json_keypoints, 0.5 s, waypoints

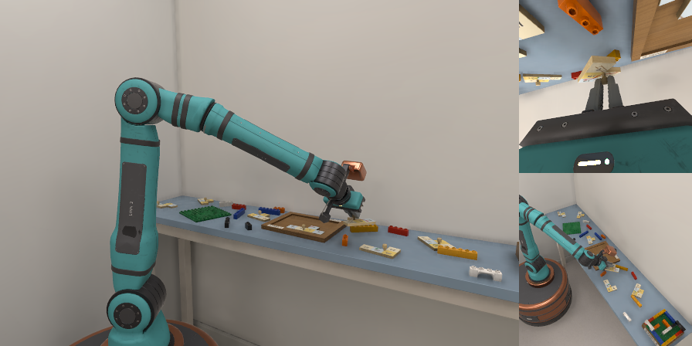R 441 -572 83, 75 -24 -62, 30 95 -1, 10. Camera -596 -708 373, 90 41 -15, 42 -91 0
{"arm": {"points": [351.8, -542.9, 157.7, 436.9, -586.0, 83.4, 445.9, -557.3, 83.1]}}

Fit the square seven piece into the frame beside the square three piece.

{"arm": {"points": [367.3, -521.4, 154.7, 459.4, -501.1, 79.8, 452.9, -481.7, 79.8]}}
